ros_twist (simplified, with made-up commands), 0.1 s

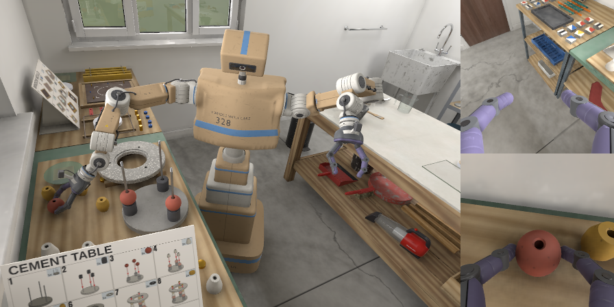R 564 -625 822, 47 -60 -65, -79 -62 0, 50, tips 0 -32 146, 0 34 146. L 511 375 1105, 77 -1 -64, -1 -100 0, 60, tips 0 38 146, 0 -38 146. Base. Camera 1224 22 1634, -81 -3 -59, -10 99 8

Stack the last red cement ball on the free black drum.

right_twist: {linear: {x: -0.009, y: 0.026, z: 0.063}, angular: {x: 0.00, y: 0.01, z: 0.17}}
right_gripper: {position: 0.035}
right_thumb: {thumb_x: 0.000, thumb_y: 0.000, thumb_z: 0.000}
right_index: {index_x: 0.000, index_y: 0.000, index_z: 0.000}
left_twist: {linear: {x: 0.003, y: -0.003, z: 0.000}, angular: {x: 0.00, y: 0.00, z: 0.00}}
left_gripper: {position: 0.060}
left_thumb: {thumb_x: 0.000, thumb_y: 0.000, thumb_z: 0.000}
left_index: {index_x: 0.000, index_y: 0.000, index_z: 0.000}
cmd_vel: {linear: {x: 0.000, y: 0.000}, angular: {z: 0.00}}
